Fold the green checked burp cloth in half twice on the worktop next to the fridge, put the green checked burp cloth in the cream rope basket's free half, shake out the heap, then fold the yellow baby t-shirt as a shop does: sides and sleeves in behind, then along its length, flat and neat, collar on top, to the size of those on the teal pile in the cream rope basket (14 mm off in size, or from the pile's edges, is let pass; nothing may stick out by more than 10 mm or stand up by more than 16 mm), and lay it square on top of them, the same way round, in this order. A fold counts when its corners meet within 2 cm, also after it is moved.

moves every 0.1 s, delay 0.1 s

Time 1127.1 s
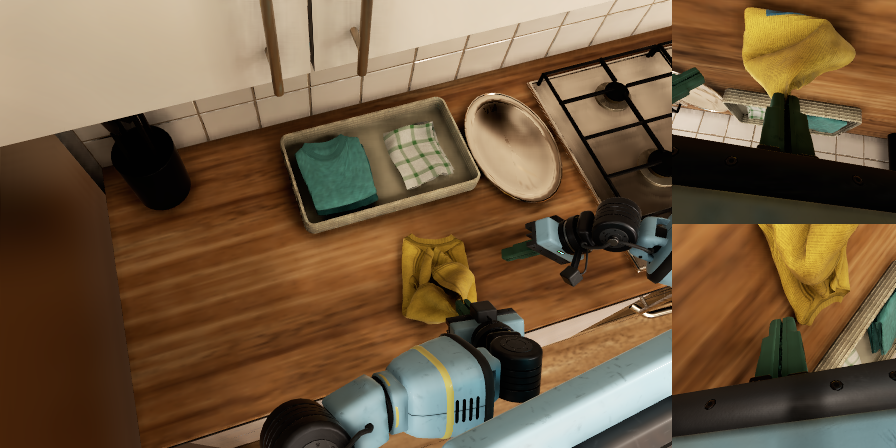C565 R583742342439579506421439508000e682695298 L557728313491577564401500485002e491670253

R486494503499503495513
R479493503499504493500
R475493505499505491509
R473494505499505491500
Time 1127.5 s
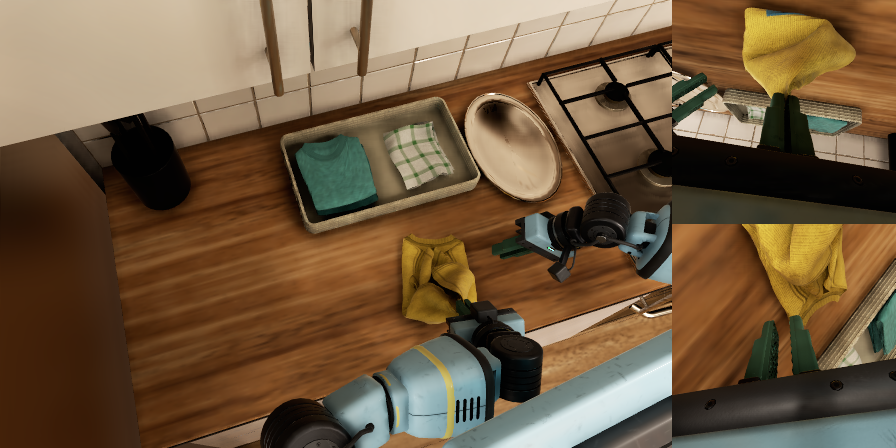C565 R578739343444583507418444511014e675691300 L557728313491577564401500485002e491670253

R473495504499505491508
R474498504498505490500
R474499503498506490505
R474502502498506489500
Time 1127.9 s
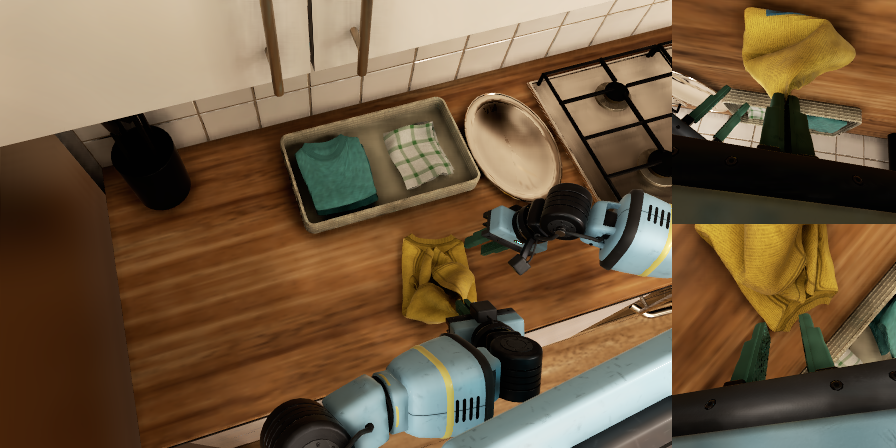C565 R566738345457590508412457519030e657685303 L557728313490577564401500485002e491670253

R475504502497506487503
R477506502496505488500
R480507501497504490500
R486506501498503492500
